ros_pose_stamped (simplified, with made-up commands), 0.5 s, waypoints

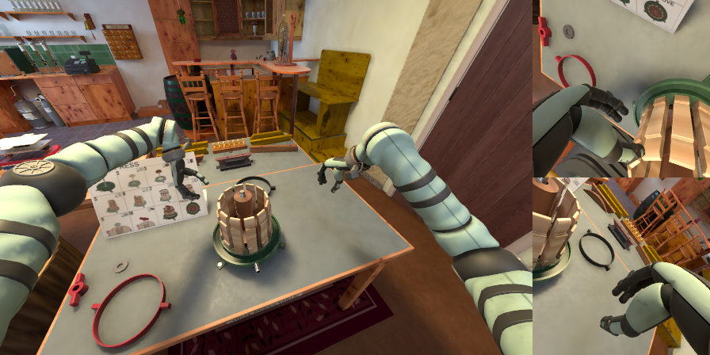R 540 -196 277, -1 1 -100, 88 47 0, 30, tips 13 18 105, 20 61 106, 5 60 106. L 565 205 240, -19 -81 -56, 40 -58 71, 42, tips 13 -12 104, 20 -66 105, 5 -67 106. Base. Head 0 32. Camera 136 -12 629, 78 0 -62, 0 -100 -1
right_pose: {position: {x: 0.5398, y: -0.1965, z: 0.2768}, orientation: {x: -0.513, y: -0.858, z: -0.003, w: 0.007}}
right_gripper: {position: 0.0296}
right_thumb: {thumb_x: 0.0129, thumb_y: 0.0182, thumb_z: 0.1047}
right_index: {index_x: 0.0202, index_y: 0.0606, index_z: 0.1057}
right_middle: {middle_x: 0.0050, middle_y: 0.0602, middle_z: 0.1056}
left_pose: {position: {x: 0.5647, y: 0.2046, z: 0.2398}, orientation: {x: 0.871, y: 0.142, z: -0.177, w: 0.436}}
left_gripper: {position: 0.0421}
left_thumb: {thumb_x: 0.0129, thumb_y: -0.0118, thumb_z: 0.1044}
left_index: {index_x: 0.0205, index_y: -0.0665, index_z: 0.1051}
left_middle: {middle_x: 0.0054, middle_y: -0.0666, middle_z: 0.1055}
base: {forward: 0.0000, left: 0.0000, turn_left: 0.000}
head: {pan: -0.002, tilt: 0.560}

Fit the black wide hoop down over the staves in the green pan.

right_pose: {position: {x: 0.5585, y: -0.1831, z: 0.3009}, orientation: {x: -0.520, y: -0.854, z: -0.005, w: 0.014}}
right_gripper: {position: 0.0291}
right_index: {index_x: 0.0202, index_y: 0.0606, index_z: 0.1058}
right_middle: {middle_x: 0.0050, middle_y: 0.0604, middle_z: 0.1056}
left_pose: {position: {x: 0.6124, y: 0.1921, z: 0.2776}, orientation: {x: 0.920, y: -0.120, z: -0.089, w: 0.362}}
left_thumb: {thumb_x: 0.0127, thumb_y: -0.0118, thumb_z: 0.1044}
left_index: {index_x: 0.0204, index_y: -0.0657, index_z: 0.1051}
left_middle: {middle_x: 0.0054, middle_y: -0.0665, middle_z: 0.1055}
base: {forward: -0.0001, left: 0.0001, turn_left: 0.000}
head: {pan: -0.005, tilt: 0.560}
